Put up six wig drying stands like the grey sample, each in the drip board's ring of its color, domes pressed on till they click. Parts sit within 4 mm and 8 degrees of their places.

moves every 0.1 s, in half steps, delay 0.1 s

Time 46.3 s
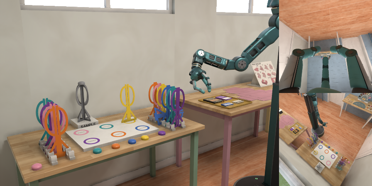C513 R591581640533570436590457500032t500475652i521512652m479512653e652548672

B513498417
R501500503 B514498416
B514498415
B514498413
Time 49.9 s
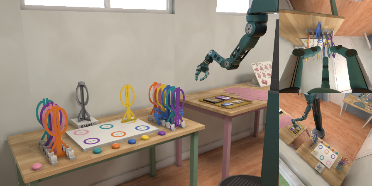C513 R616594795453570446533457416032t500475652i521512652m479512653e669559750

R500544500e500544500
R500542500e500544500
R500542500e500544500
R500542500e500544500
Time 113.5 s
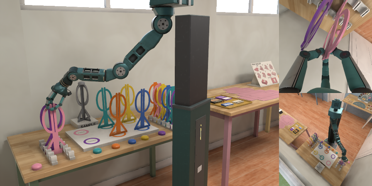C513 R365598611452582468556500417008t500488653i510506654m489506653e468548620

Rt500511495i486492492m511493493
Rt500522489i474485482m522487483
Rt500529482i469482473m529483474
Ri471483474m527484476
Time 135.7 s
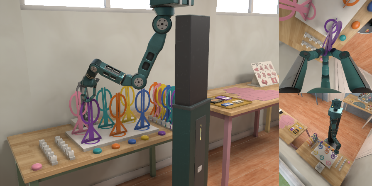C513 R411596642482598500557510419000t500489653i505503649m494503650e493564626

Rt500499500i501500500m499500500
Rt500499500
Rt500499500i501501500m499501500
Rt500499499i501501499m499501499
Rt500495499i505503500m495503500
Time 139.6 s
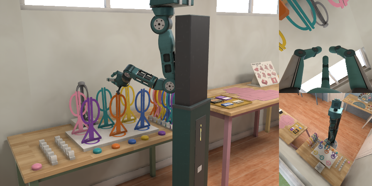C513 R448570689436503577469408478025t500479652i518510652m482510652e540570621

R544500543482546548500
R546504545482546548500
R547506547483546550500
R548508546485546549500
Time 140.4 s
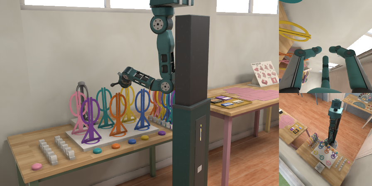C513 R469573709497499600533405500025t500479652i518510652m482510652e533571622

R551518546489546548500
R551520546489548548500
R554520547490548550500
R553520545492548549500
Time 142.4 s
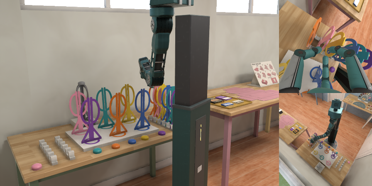C513 R519594746548582531555500417025t500479652i518510652m482510652e519566652

hold
R503502501t500503500i498499500m502499500
R509514507t500505500i496498500m504498500
R516528511t500505500i496498500
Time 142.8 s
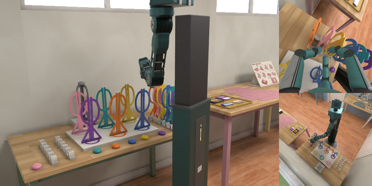C513 R519595746548582532555500417021t500482652i516509653m484509652e519566652

R519532512t500505500i496497500m504498500
R515526510t500505500i496497500m504498500
R509514507t500505500i495497500m504498500
Rt500505500i495497500m504498500
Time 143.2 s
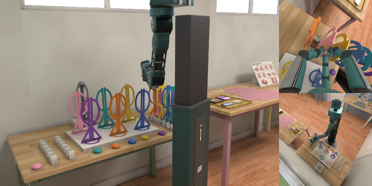C513 R522600748548582532555500417009t500488653i511507653m488507652e520566653

Rt500500499i495497500m504497500
Rt500499499i494497499m500500499
R502502499t500503499i497498498m502499499
Rt500514495i486492491m513492492
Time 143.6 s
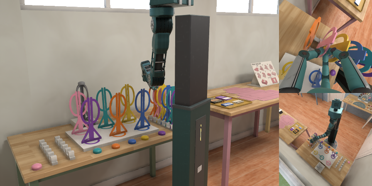C513 R523600748548582532555500417006t500487653i508505653m490506652e520566652

Rt500523487i475486480m525486482
Rt500529481i468482471m530483474
Ri470482472m528484476
Ri470483473
R500496500
R500476500
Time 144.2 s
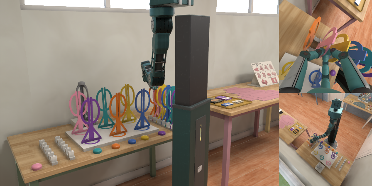C513 R523600748548582532556500417000t500489653i506503651m494503650e520567652

R497454499
R492440495
R484438489498498501500
R458440472498494501500
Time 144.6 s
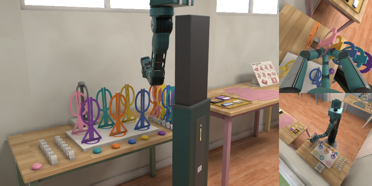C513 R521589747547582532556500417000t500489653i506503651m494503650e519566654

R428442454496488500500i471482474m526484477
R409446440496482500500
R401446443497478502500i472482474
R402450465500474500500i472482474
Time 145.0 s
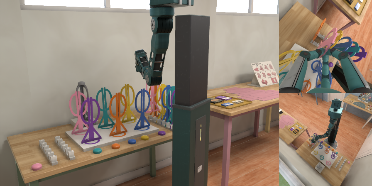C513 R504578737543583536566499424000t500489653i506503651m494503650e514566652

R409450496503470498500i472482474
R428454531511466491500i472482474
R446456558517466485500t500528481i472482474
R461452572524470481500i472482474
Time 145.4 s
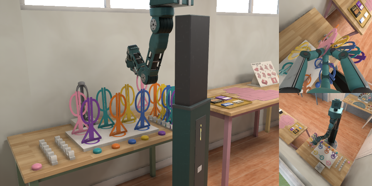C513 R489568742538578550581499441000t500489653i506503651m494503650e508563657

R461444572525472480500i472482475
R449434556522474487500i472482475
R433426533513476495500i472482475
R416422504503478505500i472481475m526484478
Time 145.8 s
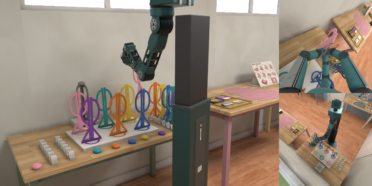C513 R478555754534566567590498457000t500489652i506503651m494503650e502558664

R404420480494478510500i472481475m526484478
R405420461490478511500i473481475m526484478
R409420449487480510500i473481474
R413420440487482505500t501529480i473481474
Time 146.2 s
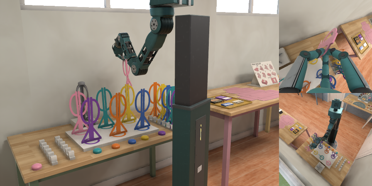C513 R458539747519571567596502471000t500489652i506503651m494503650e491549670

R418418433487482501500i473481474m526484478
R418424425487480498500i473481474m526484478
R418430421486480497500t501529480i473481475m526484478
R413444417489480497500t501529480i473481475m525484478
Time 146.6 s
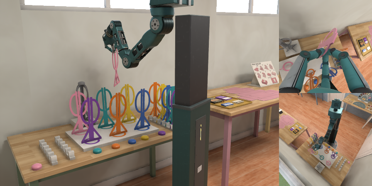C513 R441523732511577563599499484000t500489652i506503651m494503650e476537672

R410458412493478500500t501529480i473481475m525484478
R408478408494474501500t501529480i473481475m525484478
R410490407494470501500t501529480i473480475m525484478
R413500405495464499500t501529480i473480475m525484478
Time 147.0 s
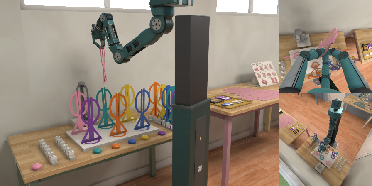C513 R422518713500580560600499502000t500489652i506503651m494503650e465530664

R418506405497460499500t501529480i473480475m525484478
R421506403498454501500t501529480i474480475m525484478
R421504403498450501500t501529480i474480475m525484479
R428500410500452500500t501529480i474480475m525484479
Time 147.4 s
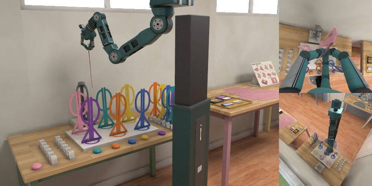C513 R404519693482581556594498533000t500489652i506503651m494503650e460530655

R438498423501458502500t501529480i474480475m525484479
R455500443500468504500t501529480i474480475m525484479
R470504462499478505500t501529480i474480475m525484479
R485506483t501529480i474480475m525484479
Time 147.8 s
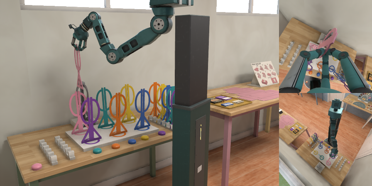C513 R394519680468580550584500554000t500489652i506503651m494503650e458530650

Rt501529479i474480475m525484479
Rt501529479i474480475m525484479
Rt501529479i474480475m524484479
R501500502500498500500t501529479i474480475m524484479
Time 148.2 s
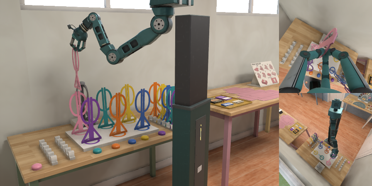C513 R393519680467580549583500556000t500489652i506503651m494503650e458530650

R499508505500496500500t501529479i474480475m524484479
R494518510500494500500t501529480i474480475m524484480
R495524508t501529480i474480475m524484480
R499526505t501529480i474479475m524484480
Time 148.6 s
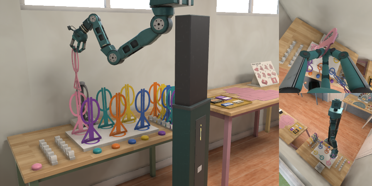C513 R392522681465580548581500558000t500489652i506503651m494503650e459532651

R500524500t501529480i474479475m524484480
R502522499t501529479i474479475m524484480
R502514499t501530479i474479475m524484480
Rt501530479i474479475m524484480
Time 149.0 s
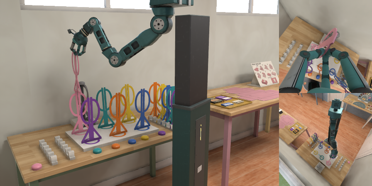C513 R392527681465580548581500558000t500489652i506503651m494503650e461535650

Rt501530479i474479475m524484480
R500500500t501530479i474479475m524484480
R500504500t501530479i474479475m523484480
R499526498t501530479i474479475m523484480
R500552500t501530479i474479475m523484480
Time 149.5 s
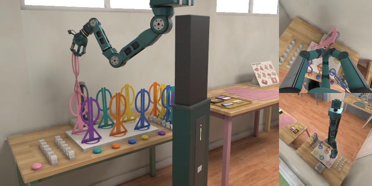C513 R392529681465580548581500558000t500489652i506503651m494503650e462536650

R500580500t501530479i475479475m523484481
R501598502t501530479i475479475m523484481
R502610499t501530479i475479475m523484481
R502608499t501530479i475479475m523484481
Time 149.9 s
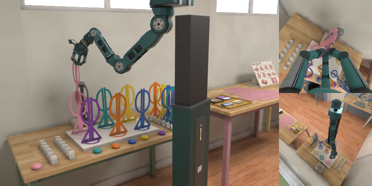C513 R392548681465580548581500558000t500489652i506503651m494503650e471547647

R502598499t501530479i475479475m523484481
R500584500t501530479i475479475m523484481
R500562500t501530479i475479475m523484481
R500546500t501530479i475479475m523484481
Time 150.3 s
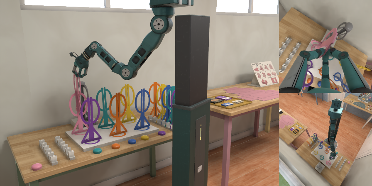C513 R392566681465580548581500558000t500489652i506503651m494503650e479554644

R500530500t501530478i475479475m522484481
R502526499t501530478i475479475m522484481
Rt501530479i475479476m522484482
R502504499t501530479i475479476m522485482
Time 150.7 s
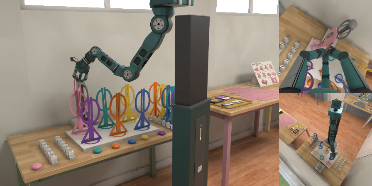C513 R392571681465580548581500558000t500489652i506503651m494503650e481556643

R500500500t501530479i475479476m522485482
Rt501530479i475478476m522485482
R500504500t501530478i475478475m522485482
R501522497t501530478i475478475m522485482
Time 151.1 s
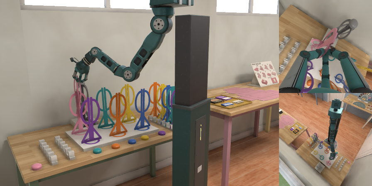C513 R392571681465580548581500558000t500489652i506503651m494503650e481556643

R502548496t501530478i475478475m522485482
R506574494t501530478i475478475m522485482
R506588494t501530478i475478475m522485482
R505588492t501530478i475478475m522485482
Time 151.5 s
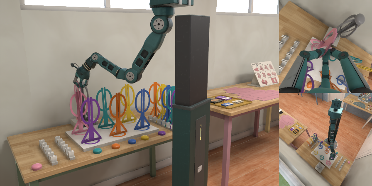C513 R393585680465580548581500558000t500489652i506503651m494503650e486559641

R503578493t501530478i475478475m522485482
R502558496t501530478i475478475m521485482
R502540499t501530478i475478475m521485482
R500524500t501530478i475478475m521485482
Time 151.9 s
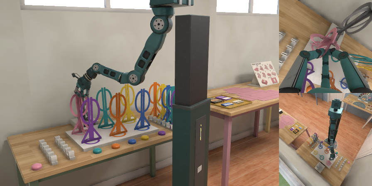C513 R393598679465580548581500558000t500489652i506503651m494503650e489561639

R500518500t501530479i475478476m521485483
Rt501530478i475478475m521485483
Rt501530478i475478475m521485483
Rt501530478i475478475m521485483
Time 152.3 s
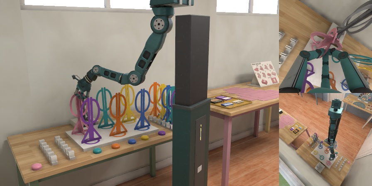C513 R393599680465580549581501558000t500489652i506503651m494503650e489561639

Rt501530478i475478475m521485483
Rt501524485i480482483m516488488
R502502499t500509496i493493496m506496497
R502500499t500499500i501500500m499500500
Rt500499500
Rt500499499i501501499m499501499
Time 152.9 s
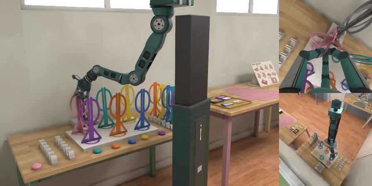C513 R393599679465580548581500558004t500486653i508504652m493504651e489561639

Rt500499499i501501499m498501500
Rt500496499i506504500m494503500
Rt500492499i511507500m490506501
Rt500493500
Rt500498501i505503501m495503502
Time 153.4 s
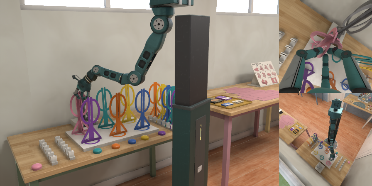C513 R394599679465580548581500558019t500480652i515509652m486508651e489561639

R500496500m498501501
R507484491
R516468484
R538464494499510498500
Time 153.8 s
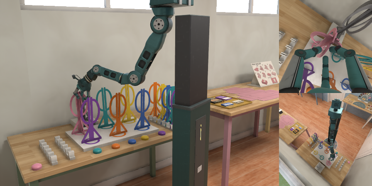C513 R394597678465580548581501558025t500479653i518510653m482510652e491562638

R561466512497522499500
R582476540496532498500
R592486561496538498500
R597496577498542497500
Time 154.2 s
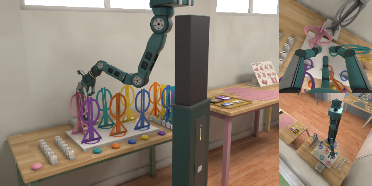C513 R408591683474582552590501544024t500480653i518510653m482510652e498565637

R599504583498544497500
R599504583498544497500
R599502580501542497500
R602502577501542497500
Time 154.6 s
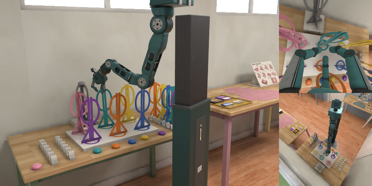C513 R429591699491583555599500515024t500480653i518510653m482510652e505567639

R602500577501544497500
R602500577501544497500
R602502577501542497500
R603502576501542497500
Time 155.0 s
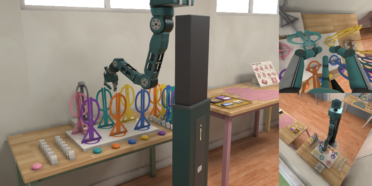C513 R450592715509583555599499485024t500480653i518510653m482510652e509568641

R602500574501542497500
R604496573502544499500
R604496573502544499500
R604498573502542499500
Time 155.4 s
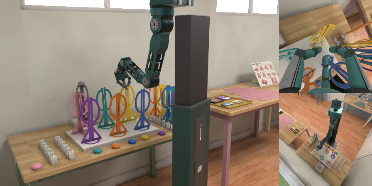C513 R472591730526583549590499456024t500480653i518510653m482510652e511567646

R604500573502542499500
R604502573503542498500
R601502575503542498500
R590502570504538500500
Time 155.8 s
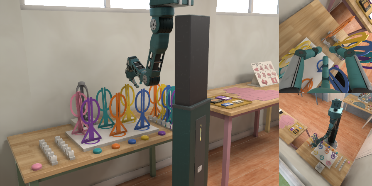C513 R494592745540582540572499431024t500480653i518510653m482510652e512564655

R577502559503532501500
R558506542502522499500
R540506528502512499500
R521506511
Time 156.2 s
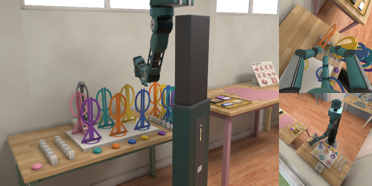C513 R510593756548582532557499418024t500480653i518510653m482510652e514561663

R507502503
R500500500500500500500
hold
R500502500t500503500i498499500m501499500
